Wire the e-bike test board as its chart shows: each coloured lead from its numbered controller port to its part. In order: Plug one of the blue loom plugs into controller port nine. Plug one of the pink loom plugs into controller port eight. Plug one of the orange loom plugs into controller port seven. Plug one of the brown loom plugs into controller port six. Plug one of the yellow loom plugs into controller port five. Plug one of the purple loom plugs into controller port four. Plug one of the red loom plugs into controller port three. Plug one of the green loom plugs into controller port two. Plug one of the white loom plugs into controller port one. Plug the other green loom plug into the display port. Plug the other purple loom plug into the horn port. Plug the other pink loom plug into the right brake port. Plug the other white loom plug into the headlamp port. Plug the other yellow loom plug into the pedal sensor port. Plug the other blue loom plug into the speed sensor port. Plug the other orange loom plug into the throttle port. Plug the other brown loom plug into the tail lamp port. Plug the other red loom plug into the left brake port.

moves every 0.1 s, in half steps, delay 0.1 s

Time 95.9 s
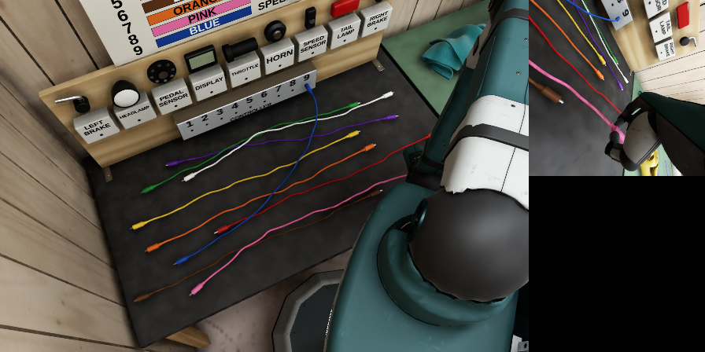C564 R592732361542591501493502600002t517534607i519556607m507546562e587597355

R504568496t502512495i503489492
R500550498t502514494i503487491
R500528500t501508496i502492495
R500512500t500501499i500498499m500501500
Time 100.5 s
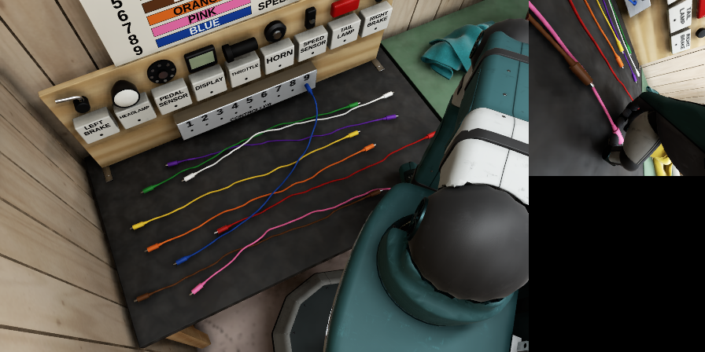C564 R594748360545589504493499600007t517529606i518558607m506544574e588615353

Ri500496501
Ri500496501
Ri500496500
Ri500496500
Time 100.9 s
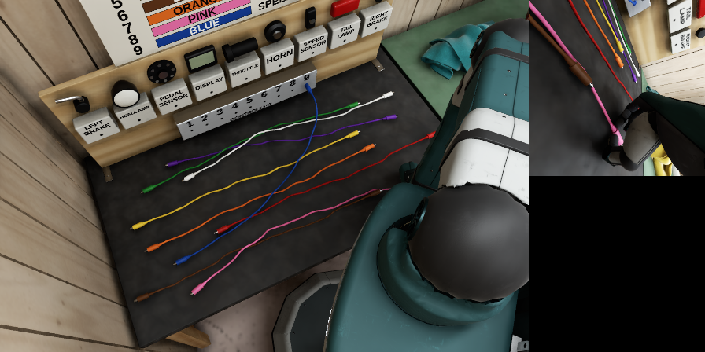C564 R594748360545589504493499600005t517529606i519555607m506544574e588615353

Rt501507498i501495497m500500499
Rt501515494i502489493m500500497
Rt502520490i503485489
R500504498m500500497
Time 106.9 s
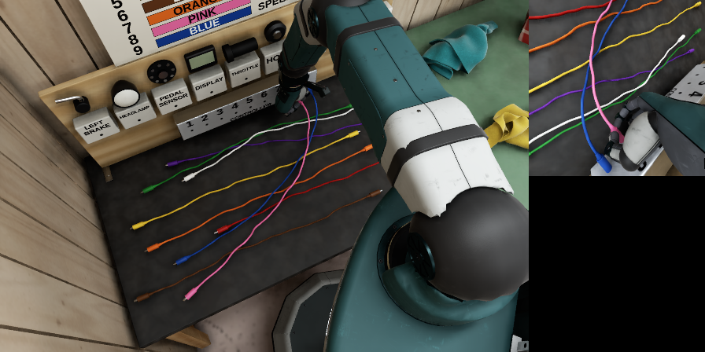C564 R519733422544573552431565467001t518534607i521554608m506546562e527601360

R498498504500498500500
R497496508498496498500
R497494510
R495498510498498500500
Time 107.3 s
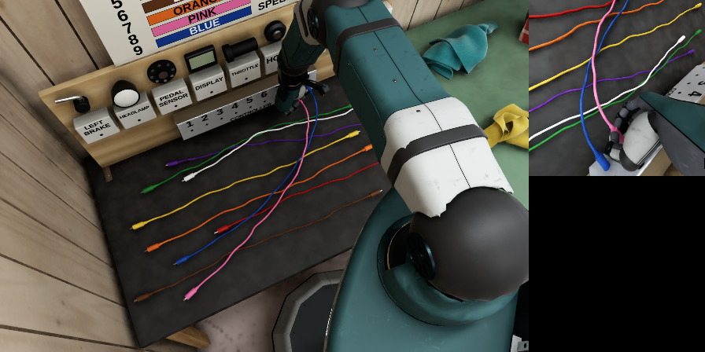C564 R518732423544573552432565465001t518534607i521554608m506546562e527602360

R495502510
R495506508
R497508508
R498508504
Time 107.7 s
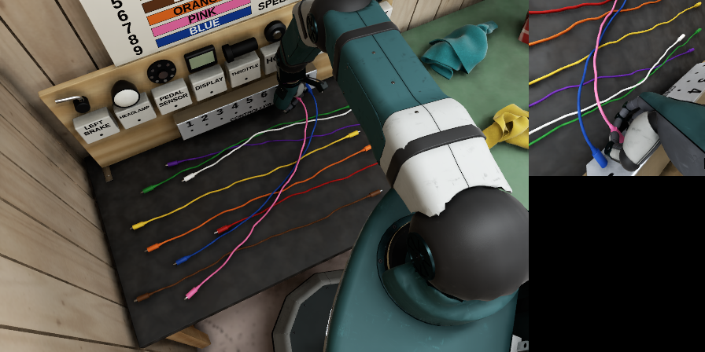C564 R518733425544574552433565465001t518534606i521554608m506546562e527604360

R498508504
R496502504
R496498506502500500500i500488492
R495494508t501509495i501486490
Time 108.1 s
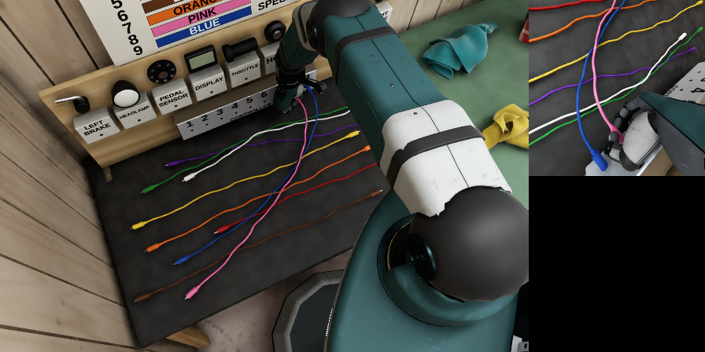C564 R517734425544574552433565465001t518534607i521554608m506546562e526606359

R495492510502502502500t501511494i501484489
Rt501513493i503483487
R495492510t501515491i504481485
Rt501516490i504480484
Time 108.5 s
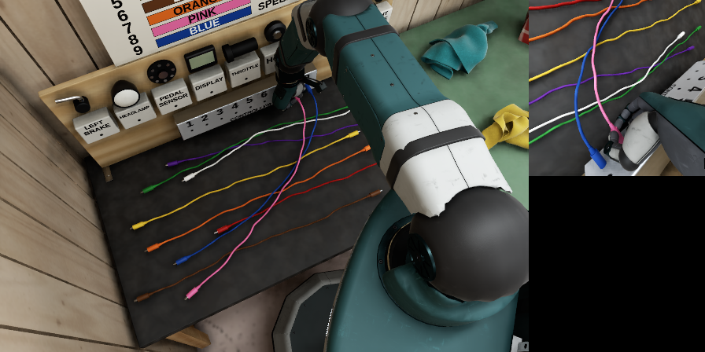C564 R517733425544573552432565466001t519534606i519554608m506546562e526605359

hold
Ri504481485
R497496510
R497494512
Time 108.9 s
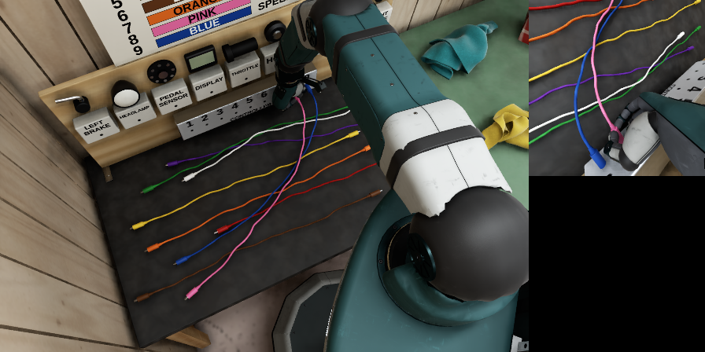C564 R517733425544573552432565466001t519534606i519555608m506546562e526605359

R495492516
R493492517
R492492519
R490494521
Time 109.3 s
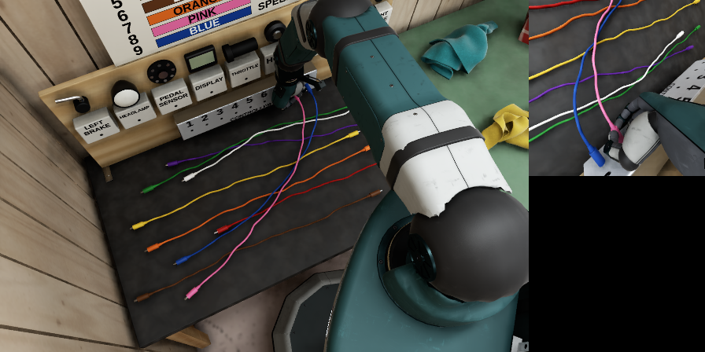C564 R516733426544574552432565465001t520534606i519555608m506546562e526606359

R492494521
hold
Rt499515492
hold
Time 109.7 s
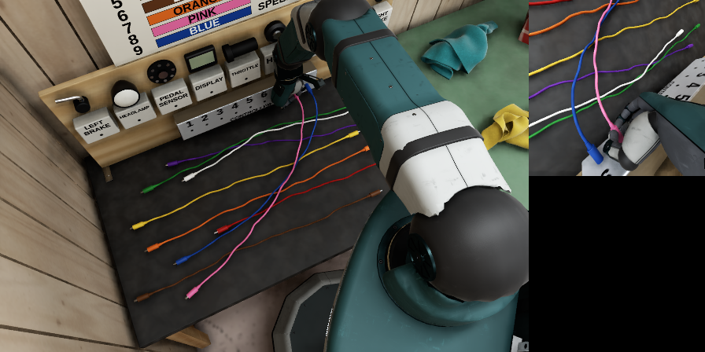C564 R516733427544574552432565465001t520534606i519555608m506546562e526607359

hold
R495494510
R498496506
hold
Rt499514493i504482486
Rt499506497i501491494
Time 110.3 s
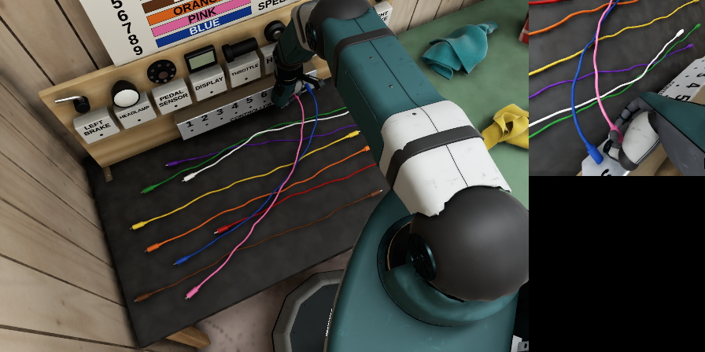C564 R516733427544573552432565466001t520534606i519555608m506546562e526607359

Rt500499500i500501500
Rt500497500i500502500
Rt500495500i500504500
Rt499492500i500511499m500499504
Rt498494500i499512498m500498507
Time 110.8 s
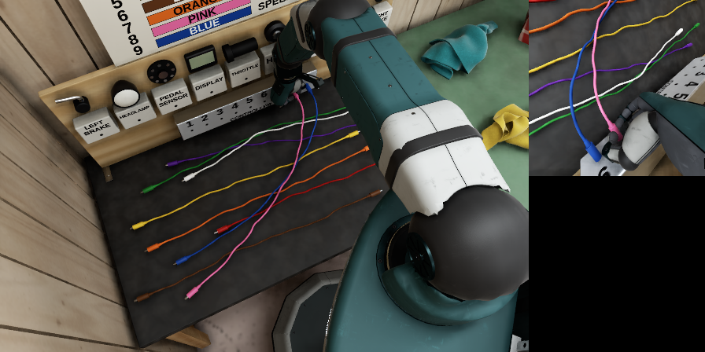C564 R516733428544573552432565466005t520531606i518558609m506546562e526607359

R500500498t498498500i499508499m500498507
R498500498500500500500i499501500m500499507
R497490488m500500505
R494472469500498500500m500500504
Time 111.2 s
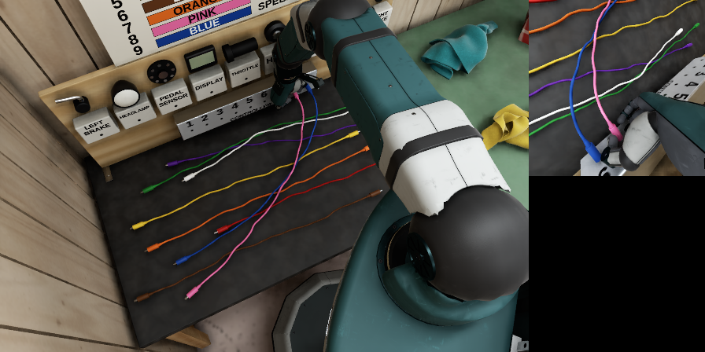C564 R515733428544573552432565466014t518527606i517567608m506543571e526607359

R502454448t500501500
R516444431502502502500
R532452432504514504500
R543468445507526509500
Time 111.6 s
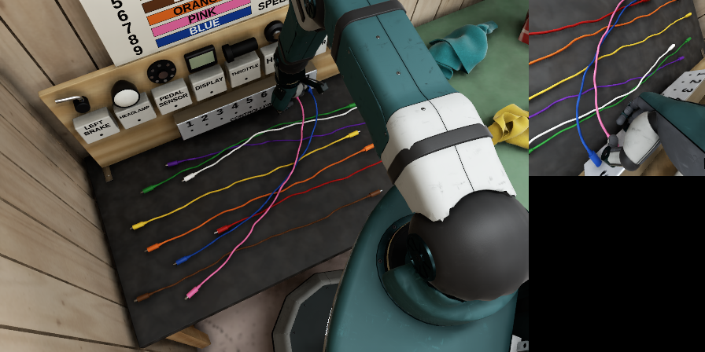C564 R517723417543573553431565468012t518528606i517567608m506543574e525592359

R547486462509534511500
R544496471509534511500
R544502475509534511500
R542502479511534513500
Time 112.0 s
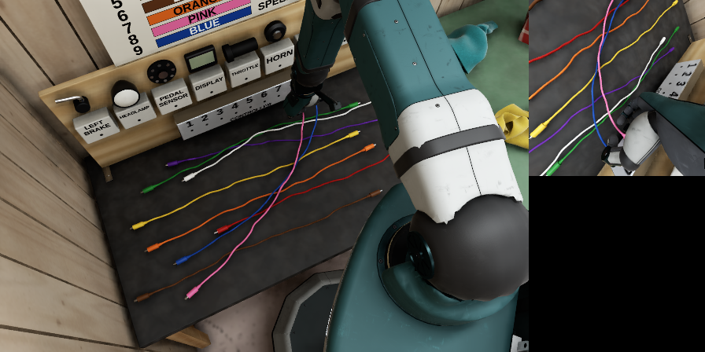C564 R526720408550573547421561489012t518528606i517567608m506543574e529582359

R542504481511536513500
R542506481511534513500
R542508481511534513500
R540508481511534513500
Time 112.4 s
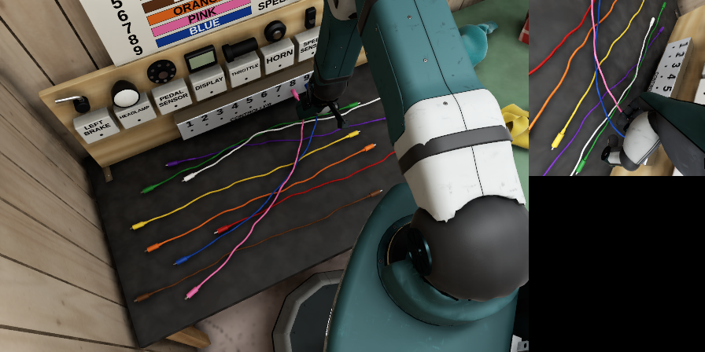C564 R535721404554574540416553514012t518528606i517567608m506543574e534580360

R542508481511534515500
R542508481511534515500
R541508483511534515500
R539506483511532515500
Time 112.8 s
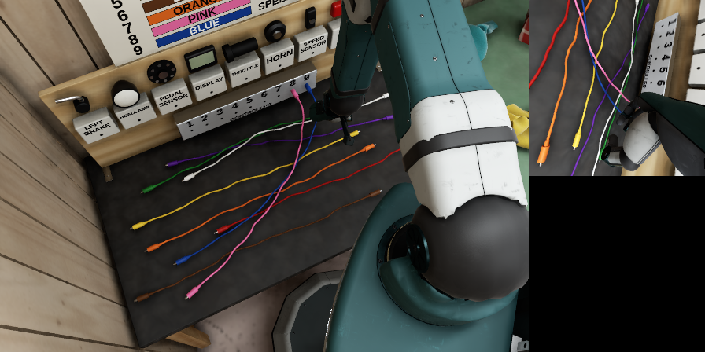C564 R543723400555577532418542539012t518528606i517567608m506543574e540582361

R542508481511532515500
R542508481511532515500
R542508481513532515500
R541508483513532515500
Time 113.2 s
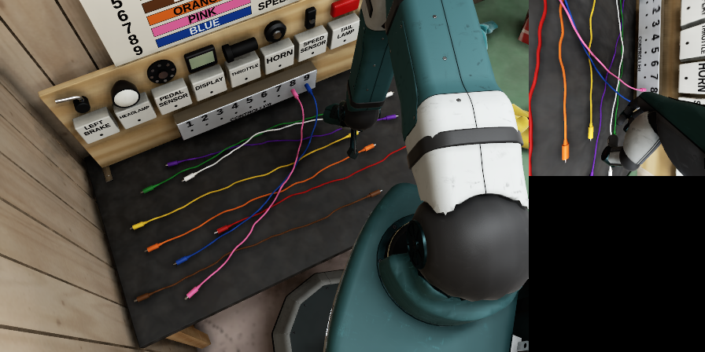C564 R550725396553580526425531558012t518528606i517567608m506543574e546584362

R542510481513532515500
R542512481513532517500
R542516481513532517500
R541520483513532517500
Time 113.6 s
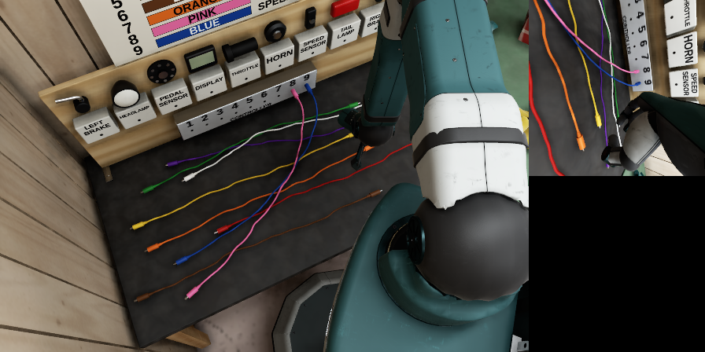C564 R559727392549585522440515579012t518528606i517567608m506543574e553588362

R539532483513530515500
R537546485515528515500
R525548490511520511500
R512542497506510504500
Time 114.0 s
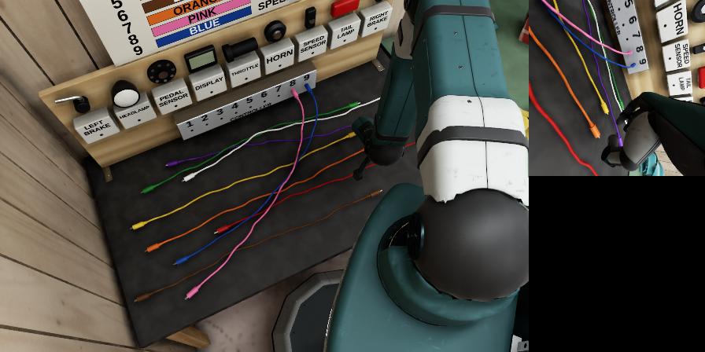C564 R566734389544588520455502589012t518528606i517567608m506543574e560597362

R504526502
R502512500500500500500
R500502500
hold
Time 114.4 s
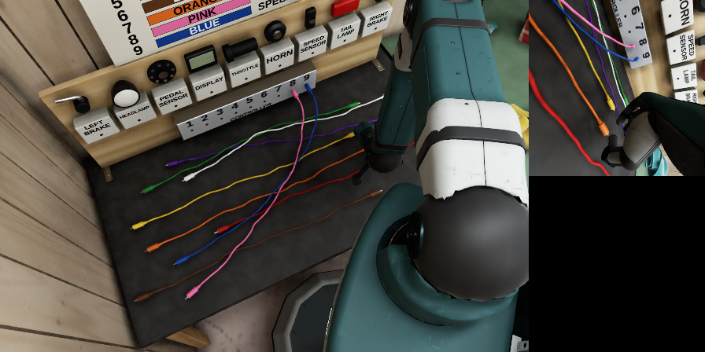C564 R567740389543588520459499591012t518528606i517567608m506543574e561604362

hold
R496510504500498500500
R491524509498496500500
R491534511
R491534507
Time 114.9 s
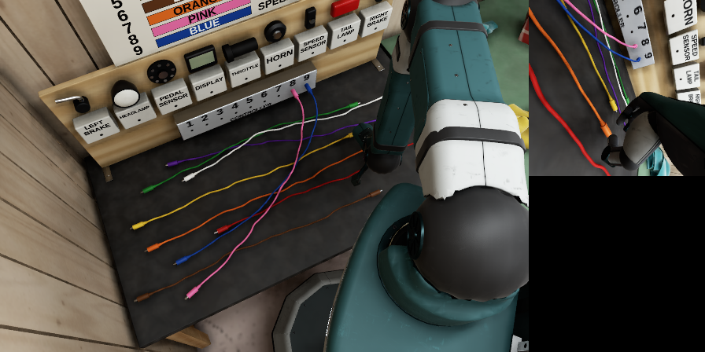C564 R567741389542588520459499591012t518528606i517567608m506543574e561606362

R494528504500498500500
R498520502
R500512500
hold
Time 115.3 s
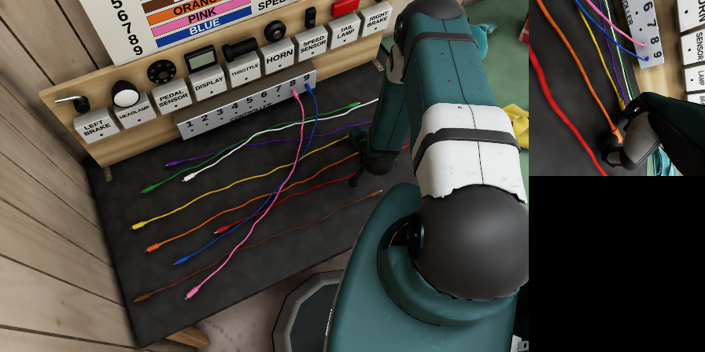C564 R566748391542588520457500590012t518528606i517567608m506543574e560612362

R498504498
Rt500504500i501495500
hold
hold
Rt500503501i500496501
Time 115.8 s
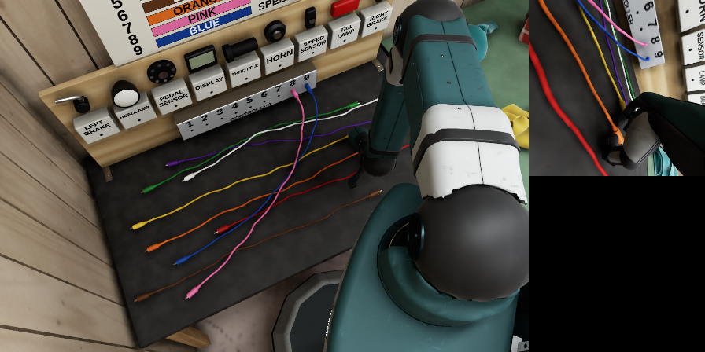C564 R565748391542588521457499590008t518530606i518564607m506543574e559612361

Ri500496501
Rt500502500i500496501
R502504498t500502500i500495500
Rt500503500
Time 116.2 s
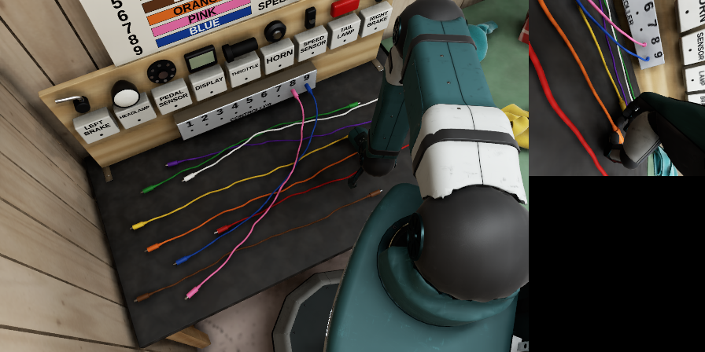C564 R565748391542588521457500590004t517533607i518560608m506543574e559612362

Rt500502500i500495500
Rt501503498i501496498m500500499
Rt502510494i502490494m500500497
Rt503517489i504484489
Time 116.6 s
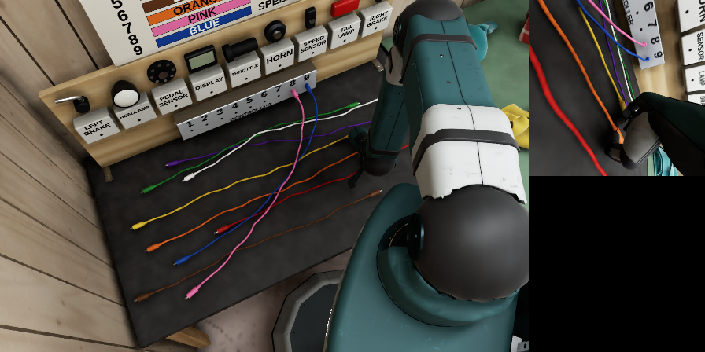C564 R565748391542588521457500590001t517534606i518558608m506543574e559612362

Rt502518490m500500497
R500500498t502519489i504483489m500500497
R500496498m500500497
R502488498m500500497
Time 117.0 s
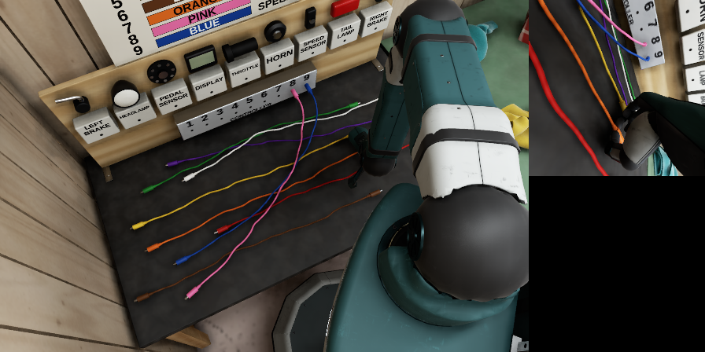C564 R565748391542588520457500590001t518535606i518558607m506543570e559612362

R502478500t502514492i503486492m500500497
R500468500t501510495i502490495m500500497
R500468500t501508496i502492496m500500497
R500480500m500500497
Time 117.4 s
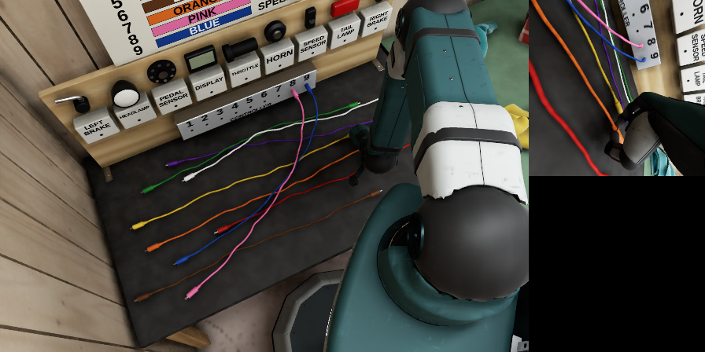C564 R566745391542588520457500590001t518535606i518557607m506543567e560608362

Rm500501498
hold
hold
R490482505496492496500
